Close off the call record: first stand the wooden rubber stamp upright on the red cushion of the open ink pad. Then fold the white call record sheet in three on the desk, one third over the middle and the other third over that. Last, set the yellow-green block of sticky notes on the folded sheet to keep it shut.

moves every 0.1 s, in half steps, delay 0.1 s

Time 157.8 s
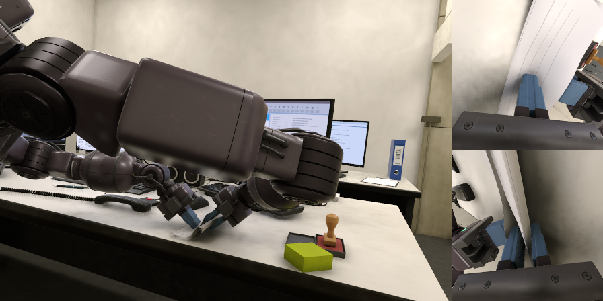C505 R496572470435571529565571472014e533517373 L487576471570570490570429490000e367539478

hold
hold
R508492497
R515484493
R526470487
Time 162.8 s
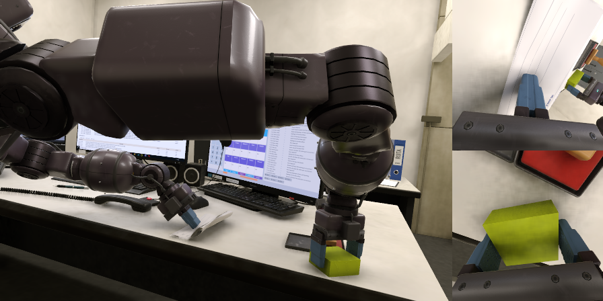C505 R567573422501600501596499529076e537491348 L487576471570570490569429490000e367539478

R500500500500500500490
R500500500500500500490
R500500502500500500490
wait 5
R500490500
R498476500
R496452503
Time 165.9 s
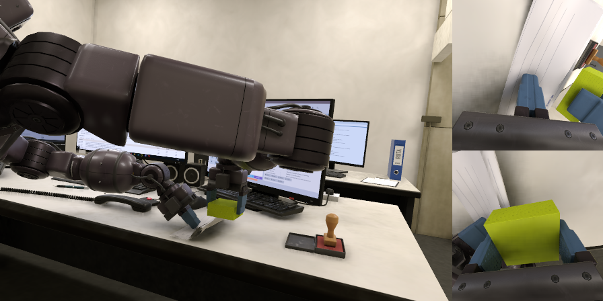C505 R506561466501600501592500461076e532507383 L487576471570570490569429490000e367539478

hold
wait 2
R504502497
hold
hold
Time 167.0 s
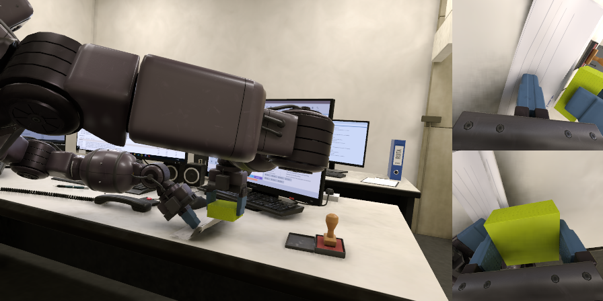C505 R506562466501600501592500461076e532508383 L487576471570570490570429490000e367539478

R494512501 L489456506
R491510504 L481438508
R481512508 L460434515
R472516513 L440436527
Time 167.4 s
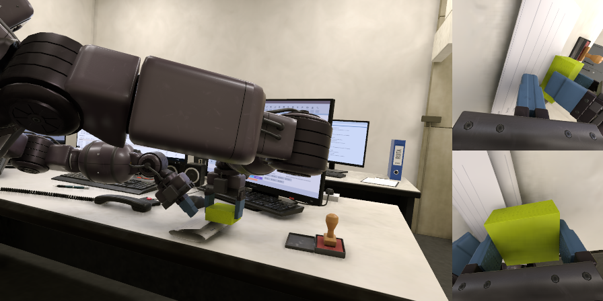C505 R504564466501600501592500461076e531509384 L484566472570570490570429490000e365535481

R461518517 L423436535
R455518520 L417432536
R460524515 L413432536
R472530511 L415432538
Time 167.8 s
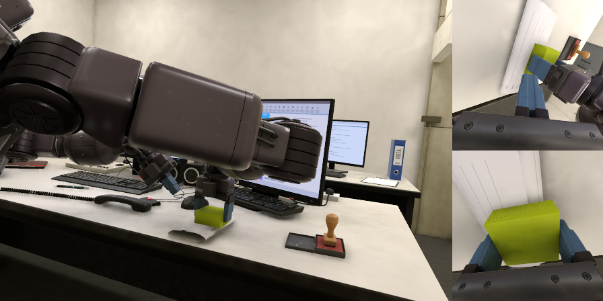C505 R496568470500600501592500461076e529513389 L468553479570570490570429490000e351529488

R487528505 L423440533
R494520503500500500518 L434448528
R500510500 L451462521
R500506500 L470476514
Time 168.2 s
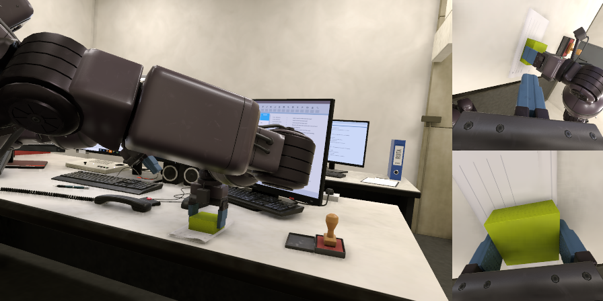C505 R494573471501600501592500461076e527516391 L453541485570570490570429490000e336522492

L487490505
hold
hold
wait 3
R500492500 L500500500500500500540
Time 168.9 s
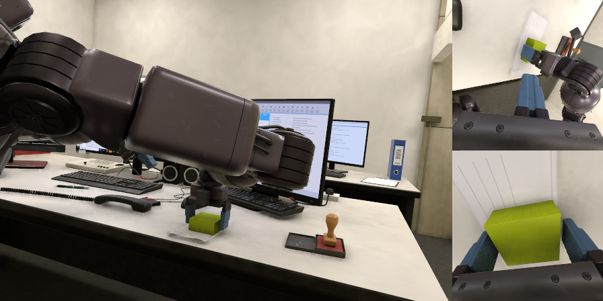C505 R494573471501600501592500461094e527517391 L450539486570570490570429490000e332520492

R500480500 L500500500500500500540
R500458500 L500500500500500500540
R500442500e508468499 L500500500500500500540
R503424493e511458494 L500500500500500500540
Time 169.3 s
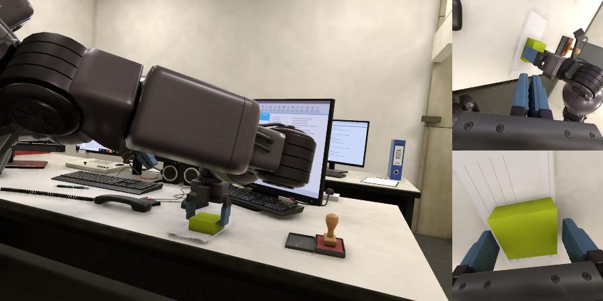C505 R494569471501600501592500461094e527515391 L450539486570570490570429490011e332520492

R509416484e514454485 L500500500500500500540
R518418466 L500500500500500500540
R527428450 L500500500500500500539
R529444446 L500502500
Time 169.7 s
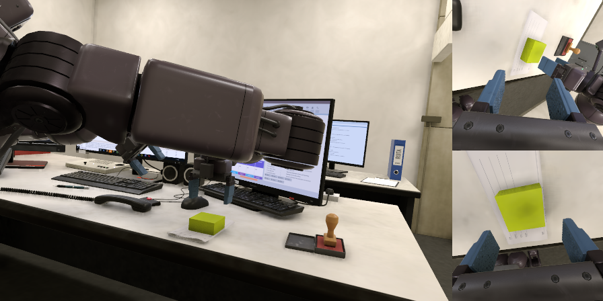C505 R495553468501600501592500461094e530506388 L450538486570570490570429490069e332520492

R526456453
R518470466
R512482477
hold
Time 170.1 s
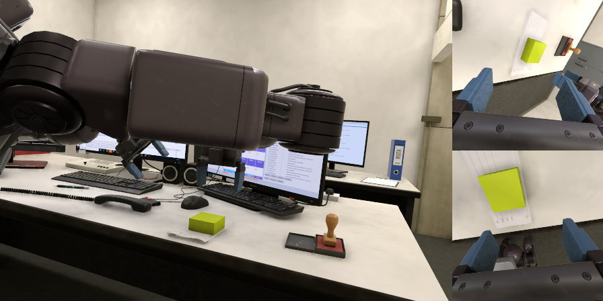C505 R500543458501600501592500461094e534499378 L450539486570570490570429490094e332520492

hold
hold
hold
R500498500
R498498500
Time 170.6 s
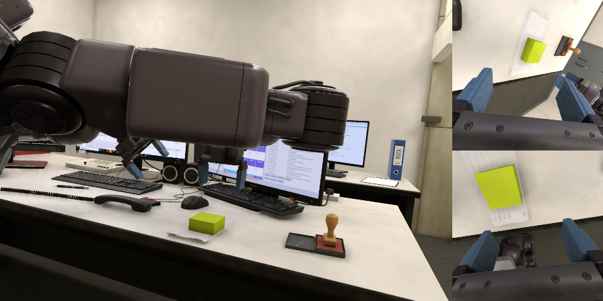C505 R501542457501600501592500461094e534498376 L451539486570570490570429490094e332520492

hold
hold
hold
hold
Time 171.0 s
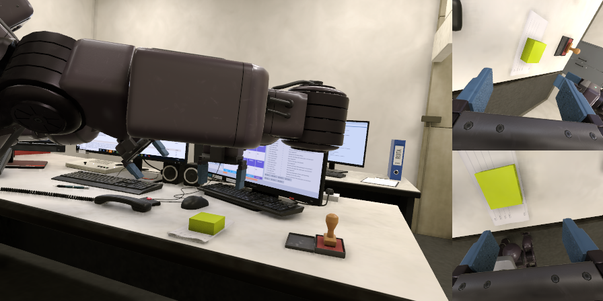C505 R501542457501600501592500461094e534498376 L450539486570570490570429490094e332520492

hold
hold
hold
hold
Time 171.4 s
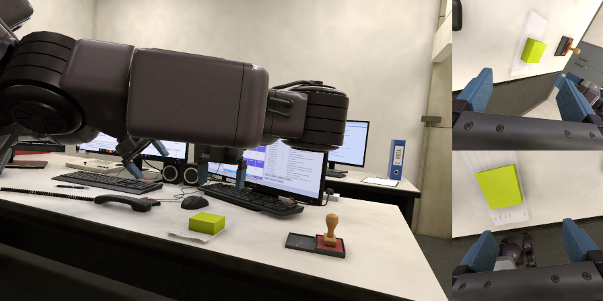C505 R501542457501600501592500461094e534498376 L450539486570570490570429490094e332520492

hold
hold
hold
hold
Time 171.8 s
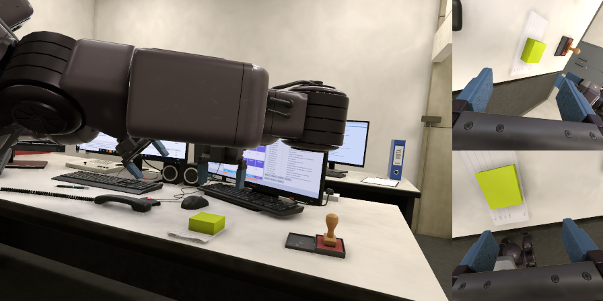C505 R501542457501600501592500461094e534498376 L450539486570570490570429490094e332520492

done
